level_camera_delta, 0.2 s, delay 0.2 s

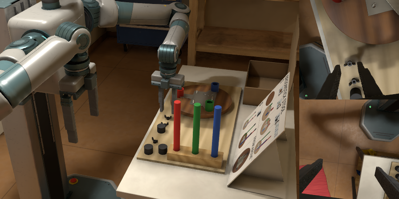R -196 614 936, 0 100 0, 30 -1 95, 128. L 60 883 1451, 0 100 0, 93 0 -36, 41. Base. Camera 944, -1 50 87, 100 2 0

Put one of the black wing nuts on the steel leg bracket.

R500500500 L501510500 B500500500
